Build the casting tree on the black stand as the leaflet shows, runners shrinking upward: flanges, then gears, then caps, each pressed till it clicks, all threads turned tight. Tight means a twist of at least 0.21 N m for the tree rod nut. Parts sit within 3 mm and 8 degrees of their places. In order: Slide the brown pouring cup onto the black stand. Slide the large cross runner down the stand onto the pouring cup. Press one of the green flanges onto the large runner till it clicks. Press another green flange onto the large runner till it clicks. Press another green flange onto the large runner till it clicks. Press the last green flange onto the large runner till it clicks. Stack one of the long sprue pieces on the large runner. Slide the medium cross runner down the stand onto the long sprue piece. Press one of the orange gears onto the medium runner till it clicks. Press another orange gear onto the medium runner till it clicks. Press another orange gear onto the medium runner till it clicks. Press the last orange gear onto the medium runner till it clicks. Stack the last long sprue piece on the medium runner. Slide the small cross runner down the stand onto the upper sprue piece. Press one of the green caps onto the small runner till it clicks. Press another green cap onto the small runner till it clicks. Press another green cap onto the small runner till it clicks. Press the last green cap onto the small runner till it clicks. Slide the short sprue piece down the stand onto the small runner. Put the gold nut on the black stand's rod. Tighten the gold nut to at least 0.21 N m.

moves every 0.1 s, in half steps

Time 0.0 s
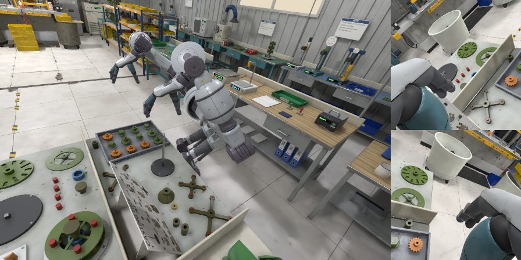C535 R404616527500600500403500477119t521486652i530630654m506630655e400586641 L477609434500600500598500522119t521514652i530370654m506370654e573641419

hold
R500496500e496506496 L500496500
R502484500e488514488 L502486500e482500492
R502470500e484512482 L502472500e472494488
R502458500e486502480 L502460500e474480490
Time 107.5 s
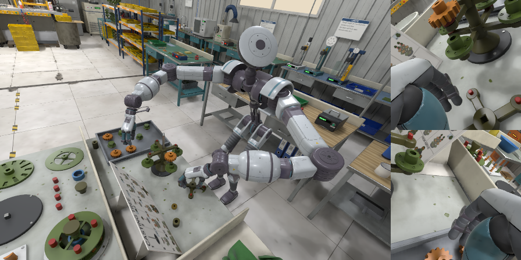C535 R418699484501600500482500402034t522531653i534585655m509585654e463621611 L523707410500600500599500490051t521478653i534407655m509406654e657627391

R474514526
R490504510
hold
hold
hold
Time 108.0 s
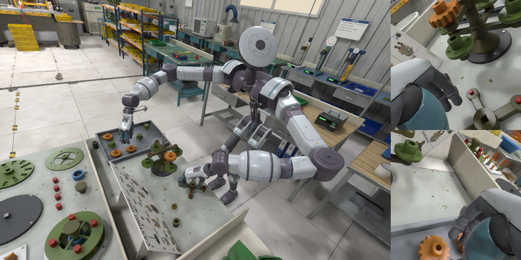C535 R414700488501600500484500401034t522531653i534585655m509585654e464622613 L523707409500600500599500490051t521478653i534407655m509406654e657628391

R516510486496500502500t500503500i500498500m500498501
R530520476492500502500t500505499i500497499m500499500
R528540480t500502500i500498500
R510550492i500499500m500499500
R502548498
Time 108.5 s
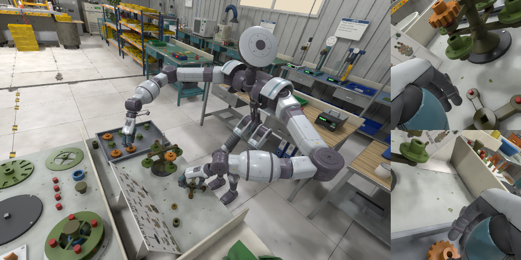C535 R418707484500600497484497401030t522533653i534583655m509584654e464626612 L523707409500600500599500490051t521478653i534407655m509406654e657628391

R498536500e502510494
R498518502
R500506500
hold
hold
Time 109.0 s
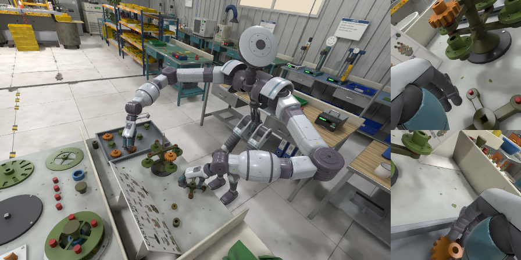C535 R418711484500600496484496401030t521533653i534583655m509583655e464628611 L523707410500600500599500490051t521478653i534407655m509406654e657627391

Rt500501500
R500502500t500504500i500496500m500496500
Rt500507500i500492500m500493500
R500500500t500510500m500490500
R500502500t500506500i500494500m500494500
Rt500501500i500500499m500498500
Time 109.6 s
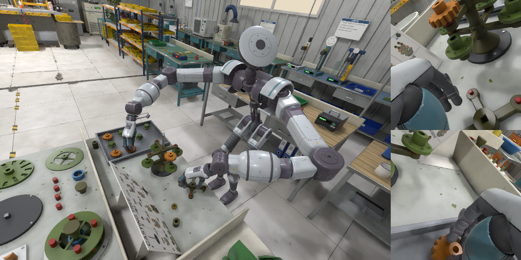C535 R418711484500600497484496401018t521538654i534577655m509576655e464627611 L523707409500600500599500490051t521478653i534407655m509406654e657627391

Rt501512496i499493498m500495497
Rt502523492i498488496m500490495
Rt504532487i497483494m499485492
R500486500m499486493
R502458498t503530488i497483494m499485493
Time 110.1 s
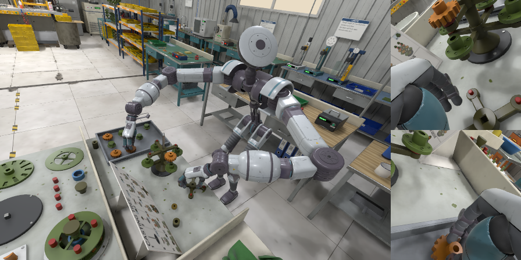C535 R418711484500600497484497401014t522541653i534576655m509575654e464627611 L523707409500600500599500490051t521478653i534407655m509406654e657627391

R510428486
R524410470t503530489e494458496
R541414449e492454480
R551422431e490456460
R559434421
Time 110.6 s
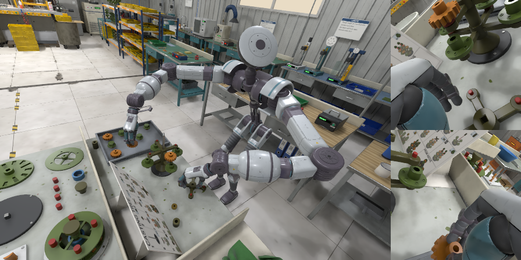C535 R425692475499600496484496401014t522541653i534575655m509575654e463618608 L523707410500600500599500490051t521478653i534407655m509406654e657627391

R559438419
R559438421
R561438423e495466442
R561434423e497462438
R559436423e499464436
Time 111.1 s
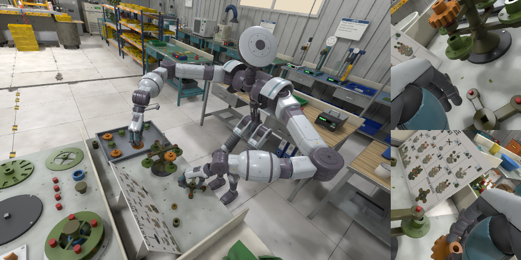C535 R440676456500600497484497401014t522541653i534575655m509575654e461610594 L523707410500600500599500490051t521478653i534407655m509406654e657627391

R553442429e501470440
R545456441e503476452
R528468462e502486464
R512486484e502492486
hold
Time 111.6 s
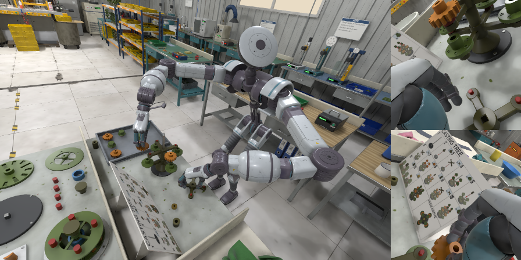C535 R450667443500600497484497401014t522541653i534575655m509575654e462605584 L523707410501600500599499490051t521478653i534407655m509406654e657628391

R498496500
hold
hold
hold
R500498500
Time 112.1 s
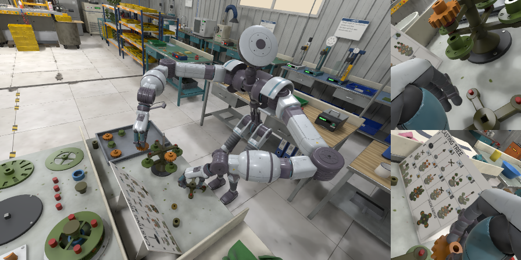C535 R449666443500600496484496401014t522541653i534575655m509575654e462605584 L523707409500600500599500490051t521478653i534407655m509406654e657627391

R500498500
hold
hold
R520504496504500498500
R540510492506500498500
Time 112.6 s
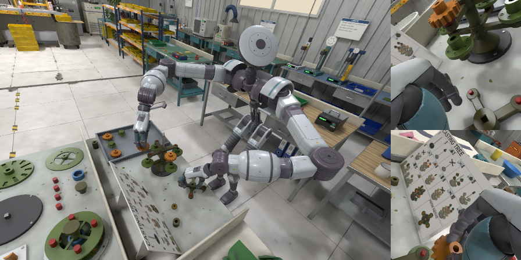C535 R452667443501600498484498401014t522541653i534575655m509575654e462605583 L523707410500600500599500490051t521478653i534407655m509406654e657627391

R554516489508500498500
R548518489506500500500
R532520494504500500500
R512524498
R500524502
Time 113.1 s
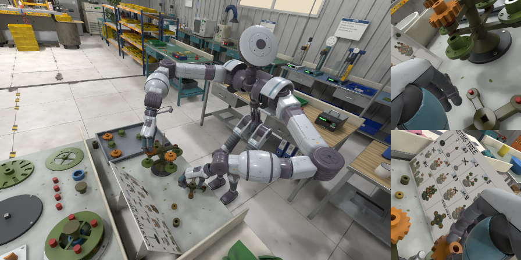C535 R460672441501600502484502401014t522541653i534575655m509575654e462606580 L523707409500600500599500490051t521478653i534407655m509406654e657627391

R498524502e500506498
R498522502e500504498
R500522500e500506498
R500522500
R500528502
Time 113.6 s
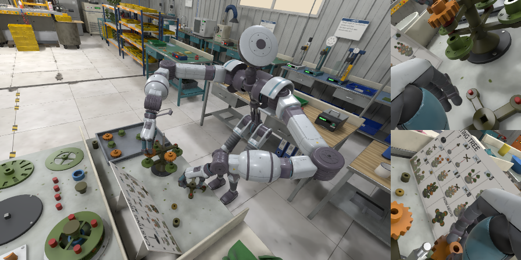C535 R459675441501600501484501401014t521541653i534575655m509575654e462607579 L523707410500600500599500490051t521478653i534407655m509406654e657627391

R500526502
hold
R502514500
R502500500
R502488500
R502478500
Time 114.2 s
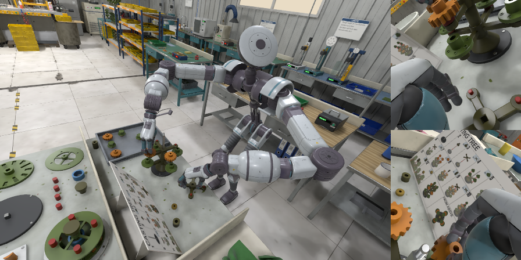C535 R460674441501600502484502401014t521541653i534575655m509575654e462607579 L523707409500600500599500490051t521478653i534407655m509406654e657627391

R502478500
R500486500
hold
hold
R498502500t501516495i499492497m499493497
R498512500t499500500i500500501m500499500
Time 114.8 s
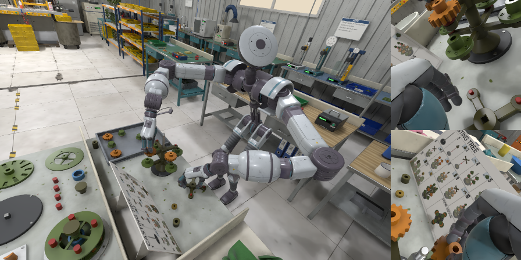C535 R460673441501600501484501401015t522540653i534575655m509575654e462606580 L523707409500600500599500490051t521478653i534407655m509406654e657627391

Rt500499500i500501500m500501500
R500500500e500492498
R502472500t500499500i500501499m500501499
R496452504
R470456516500504500500t500496500i499505500m500505500
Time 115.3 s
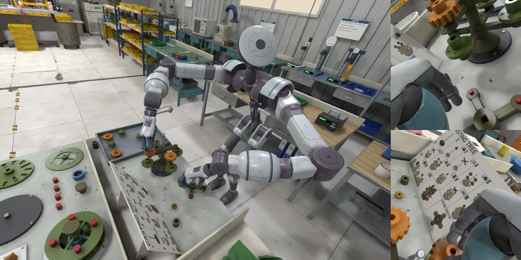C535 R459669441501600501484501401019t522537653i534577655m509577654e462604580 L523707409500600500599500490051t521478653i534407655m509406654e657627391

R442486531500510500500t500493500i499508500m500508501
R420520541500512500500e496506536
R415542543500512500500i500504500m500505500e496516534
R413550543500514500500e498522534
R415552543500514500500e498526528
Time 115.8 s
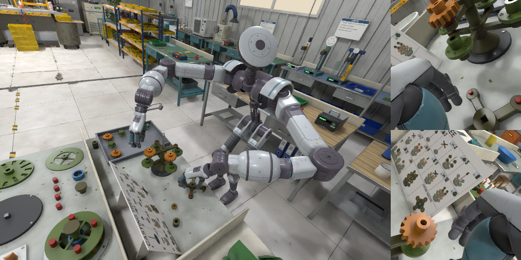C535 R441674451501600501474502403034t521531653i533585655m509585654e462607587 L523707410500600500599500490051t521478653i534407655m509406654e657628391

R413548543498514502500e498524524
R413554547500514502500e500528526
R413548543498514502500e500524520
R413550545498514500500e500524516
R415554545500514500500
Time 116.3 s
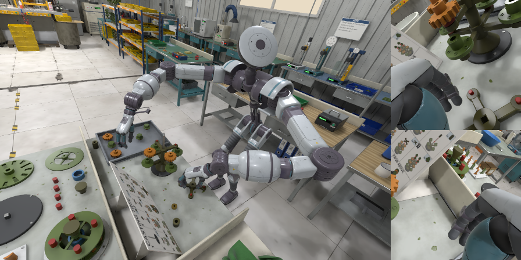C535 R420686462501600500463501407034t521531653i533585655m509585654e462613593 L523707410500600500599500490051t521478653i534407655m509406654e657628391

R413548543500514502500
R416550541500512502500
R418548541498512502500e502526500
R430542535498512502500e502518498
R446530527500510502500
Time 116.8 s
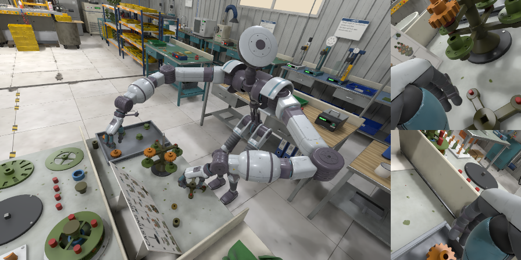C535 R399698472501600500453500412034t521531653i533585655m509585654e462620593 L523707409500600500599500490051t521478653i534407655m509406654e657627391

R472518514
hold
R500498500
hold
hold
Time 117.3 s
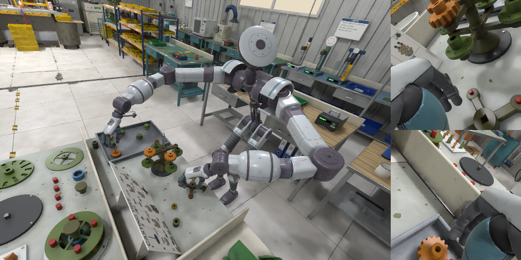C535 R395700474500600500451500413034t521531653i533585655m509585654e462621593 L523707409500600500599500490051t521478653i534407655m509406654e657627391

hold
R512510484496500502500t500502500i500498500m500498500
R524522472494500504500t500504500m500499500
R522540476494500502500t500508498i500496499m500497499
R508550490t500501500i500499500m500499500
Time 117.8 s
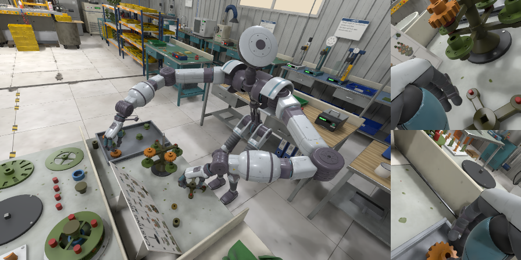C535 R399705470499600497451497413026t522536653i533582654m509584654e462623592 L523707409500600500599500490051t521478653i534407655m509406654e657627391

R500550500m500499500
R500536500
R500518500e500502496
hold
R500502500
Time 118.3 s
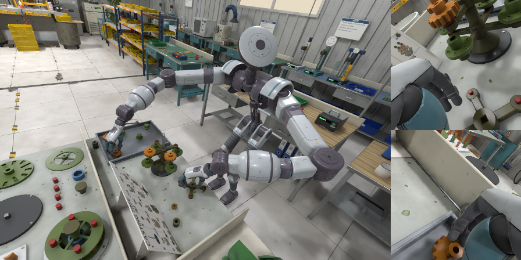C535 R399712470499600497451497413029t521533653i533583655m509583654e463626591 L523707410500600500599500490051t521478653i534407655m509406654e657628391

hold
hold
hold
Rt500502500i500498500m500499500
R500500500t500505500i500494500m500495500
Rt500509500i500491500m500492500
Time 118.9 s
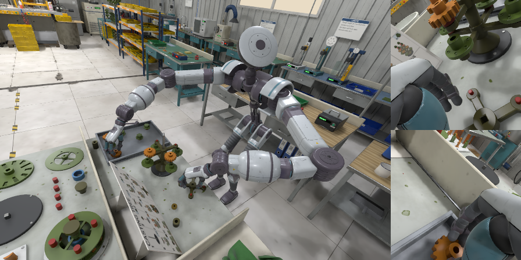C535 R399712470499600497451497413027t521534653i534581655m509582654e463626591 L523707409500600500599500490051t521478653i534407655m509406654e657628391

Rt500508500i500494500m500490500
R500502498m500495500
Rt500507498i499496499m500498499
R500504500t502519494i499491497m499494496
R500500500t503529489i498485495m499488494
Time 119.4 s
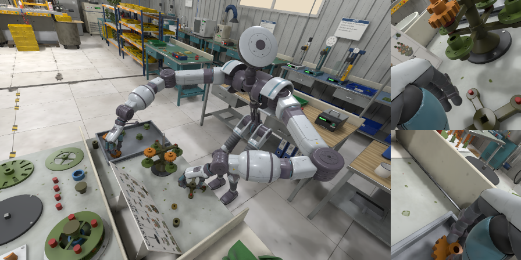C535 R399711470499600497451497413017t522539654i534576655m509577655e463626591 L523707410500600500599500490051t521478653i534407655m509406654e657628391

R500478500t503531488i498484494m499486493
R504450500t503531488i497483494m499485494
R522422500
R544414501e494450534
R568422501e494448538
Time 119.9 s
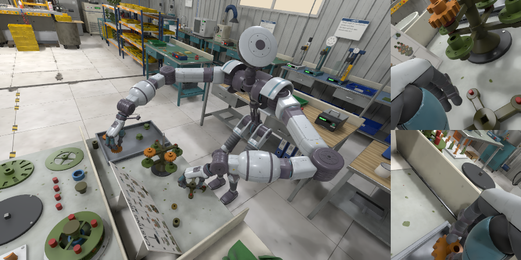C535 R403699470499600496451496413014t522541653i534575655m509576654e462620595 L523707409500600500599500490051t521478653i534407655m509406654e657627391

R582434501
R592448499
R592446499
R592446499
R592446501e502468526
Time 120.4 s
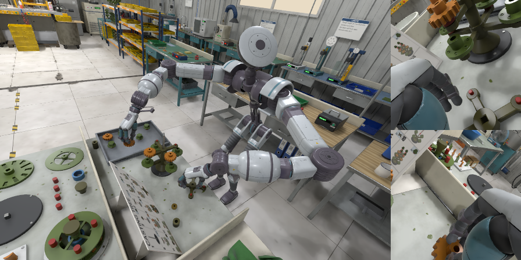C535 R424684470498600496451496413014t522541653i534575655m508576654e462612605 L523707409500600500599500490051t521478653i534407655m509406654e657628391

R594444499e502466520
R594446499e502468516
R592448499e500474508
R588450499
R574458499
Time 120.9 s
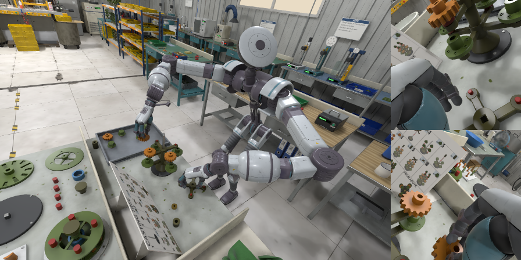C535 R448671470498600496451496413014t522541653i534575655m508576654e462605609 L523707410501600500599499490051t521478653i534407655m509406654e657628391

R556464499
R532482500
R512494500
hold
hold
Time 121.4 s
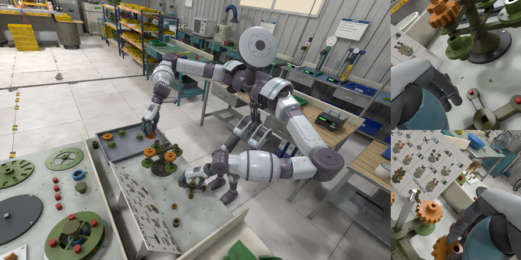C535 R455666470499600496451496413014t522541653i534575655m508576654e462603609 L523707409500600500599500490051t521478653i534407655m509406654e657628391

hold
R524504500504500496500
R544510499508500494500
R548520499508500494500e498498486
R534526500506500494500e500500486
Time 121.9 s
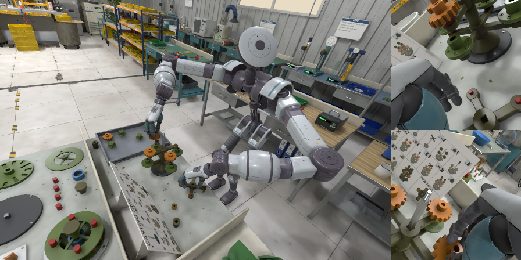C535 R462668470502600500451501413014t522541653i534575655m508576654e462603607 L523707409500600500599500490051t521478653i534407655m509406654e657628391

R518528502
R506524502
R500528504
R500524502t502530488
R500524500
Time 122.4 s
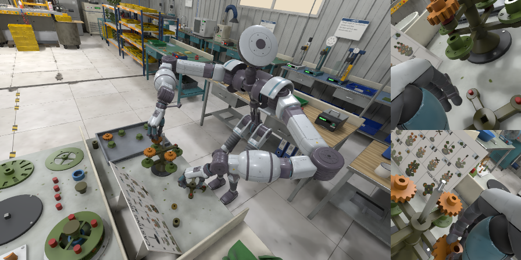C535 R464674470504600501451503413014t522541653i534575655m508576654e462605607 L523707410500600500599500490051t521478653i534407655m509406654e657627391

R500526500
R500524500
hold
R500510498
R500496498
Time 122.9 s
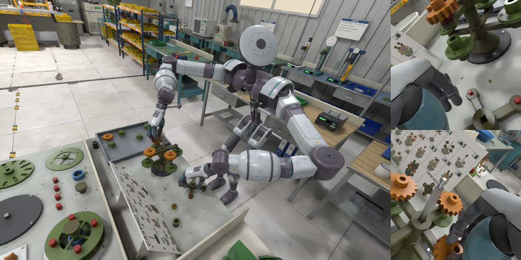C535 R464675471503600500451502413014t521540653i534574654m508575654e462606607 L523707410500600500599500490051t521478653i534407655m509406654e657627391

R500484498e500484494
R502474498
R502478500
hold
hold
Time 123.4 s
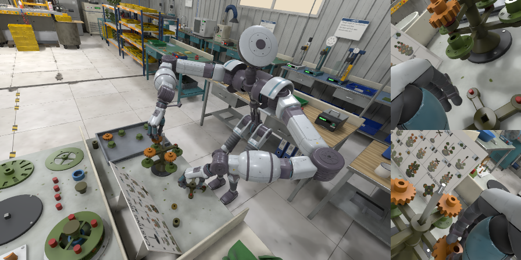C535 R464673470504600502451503413014t522541653i534574655m508576654e462604606 L523707409500600500599500490051t521478653i534407655m509406654e657627391

R498498502t501516495i498492497m500493497
R498508502t499500500i500499500m500499500
Rt500499500i500501500m500501500
R500498502
R500468500t500500499i500501500m500501500
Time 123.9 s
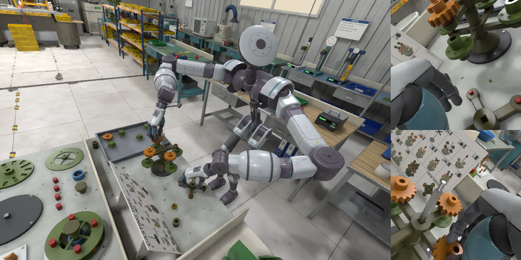C535 R464673470504600501451503413018t522538653i534576655m508577655e462605607 L523707410500600500599500490051t521478653i534407655m509406654e657627391

R492446502i500501500m500501500
R462452516500498502500t500495499i499504499m500505499e502478524
R428484533500496502500t500492500i499508499m500508499e504490536
R403516545500494500500i500508500m500507500e507506546
R395530545i500505500e507514542
